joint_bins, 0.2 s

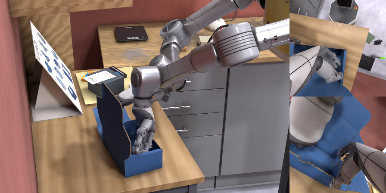R joints 50 27 -70 96 10 -71 77, 684 -6 68, 18 2 -98, 97 13 18, 94, tips 10 -3 134, 25 104 135, 7 111 133, -11 100 131. L joints 86 37 -108 92 80 -61 -52, 686 180 73, 48 58 -66, 41 51 75, 23, tips 15 -31 134, 25 -70 136, 6 -70 135, -11 -71 132. Torso joints 864. Base. Camera 985 1333 911, -23 -85 -47, -96 27 -1

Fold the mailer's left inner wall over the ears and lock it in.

128 128 128 128 128 128 128 224 128 128 128 128 128 128 128 128 128 128 128 128 127 128 132 121 136 126 136 68 128 129 128 128 126 127 128 127 128 128 127 128 128 128 128 128
